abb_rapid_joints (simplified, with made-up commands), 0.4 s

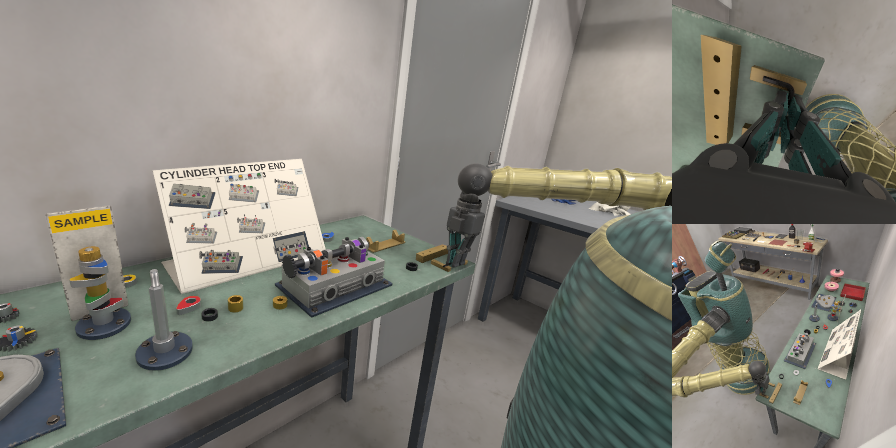R joints 136 80 46 122 99 85 131, 567 -441 22, 1 6 -100, -100 3 -1, 4. Torso joints 535. Base. Camera 90 432 456, 71 -61 -35, -64 -77 5
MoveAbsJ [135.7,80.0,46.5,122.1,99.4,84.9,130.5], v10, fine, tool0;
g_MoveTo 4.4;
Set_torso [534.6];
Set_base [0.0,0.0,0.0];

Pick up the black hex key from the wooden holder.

MoveAbsJ [134.4,73.4,46.1,114.9,110.3,91.4,128.0], v80, fine, tool0;
g_MoveTo 0.0;
Set_base [0.1,0.0,0.0];
